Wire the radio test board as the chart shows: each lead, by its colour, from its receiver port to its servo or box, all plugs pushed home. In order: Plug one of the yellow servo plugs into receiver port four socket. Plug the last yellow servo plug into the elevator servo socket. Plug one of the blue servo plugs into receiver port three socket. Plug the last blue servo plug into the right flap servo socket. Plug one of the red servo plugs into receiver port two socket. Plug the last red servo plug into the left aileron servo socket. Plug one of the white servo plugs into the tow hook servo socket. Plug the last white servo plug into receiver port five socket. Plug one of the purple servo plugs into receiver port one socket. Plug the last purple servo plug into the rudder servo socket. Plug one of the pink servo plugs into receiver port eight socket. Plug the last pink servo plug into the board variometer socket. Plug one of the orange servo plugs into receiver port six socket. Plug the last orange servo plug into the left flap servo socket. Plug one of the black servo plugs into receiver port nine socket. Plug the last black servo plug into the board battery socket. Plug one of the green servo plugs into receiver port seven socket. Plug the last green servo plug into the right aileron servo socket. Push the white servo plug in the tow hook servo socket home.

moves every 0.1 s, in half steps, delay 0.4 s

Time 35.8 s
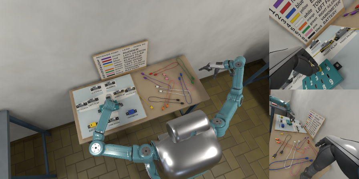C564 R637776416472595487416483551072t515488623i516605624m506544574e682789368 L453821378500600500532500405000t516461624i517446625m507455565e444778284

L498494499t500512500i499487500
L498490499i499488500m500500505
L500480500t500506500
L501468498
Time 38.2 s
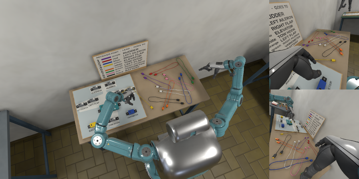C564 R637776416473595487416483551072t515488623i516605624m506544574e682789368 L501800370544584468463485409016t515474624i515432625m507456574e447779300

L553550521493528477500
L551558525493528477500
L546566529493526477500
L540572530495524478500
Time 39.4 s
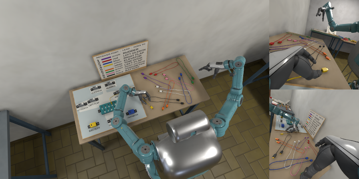C564 R637776416473595487416483551072t515488623i516605624m506544574e682789368 L527829381551557435422500438015t515474624i515432625m507456574e473800329

L511504486500498500500
L525508471
L527514468e479512473
L521516473500498500500
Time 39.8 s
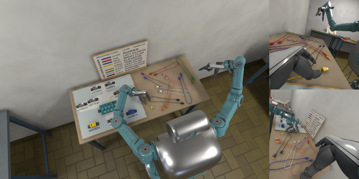C564 R637776416472595487416483551072t515488623i516605624m506544574e682789368 L527829381551557436422500438015t515474624i515432625m507456574e473800328

L514522481
L510522487
L507520493
L503518495
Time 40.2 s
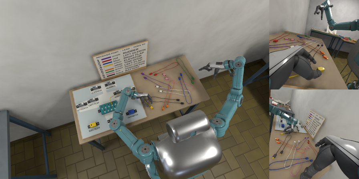C564 R637776416472595487416483551072t515488623i516605624m506544574e682789368 L532832375551558436422500437015t515474624i515432625m507456574e469803323

L501510498
Lt499499500
Lt499493499i500505499m500500499
Lt500488497i501511497m500500497
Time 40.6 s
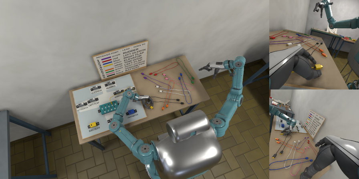C564 R637776416472595487416483551072t515488623i516605624m506544574e682789368 L533836373552557437423500437015t516474624i516432625m507456574e469805322

Lt499485496i501513497
Lt499491498i501509498m500500497
Lt498499500i499500500m500500497
Lt498503501i499497501m500500497
Lt498499500i499501500m500500497
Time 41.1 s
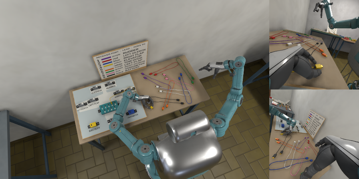C564 R637776416472595487416483551072t515488623i516605624m506544574e682789368 L533836373552557437423500437006t518467623i517438624m507456572e469805322

Lt499494498i500506499m500500497
Lt499493498i501507498m500500497
Lt499491498i501508498m500500497
L498506499i501508498m500500497
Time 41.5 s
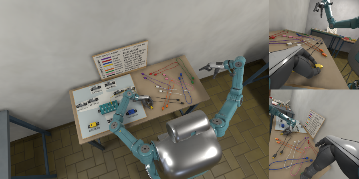C564 R637776416472595487416483551072t515488623i516605624m506544574e682789368 L533836373552557437423500437005t517467623i516438624m507456568e469805322

Lm500499498
Lt499491497i501509497
Li501510497m500499499
hold
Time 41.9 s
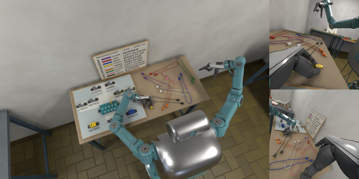C564 R637776416472595487416483551072t515488623i516605624m506544574e682789368 L533836373552557437423500437003t517466623i516439624m507456565e469805322

hold
L498482499
L497456501
L495426504501498503500t500493498i501508498
L491410506502494508500t500497499i500504499e476450501
L482404510506490518500t500498500i500502500m500500501e469434500
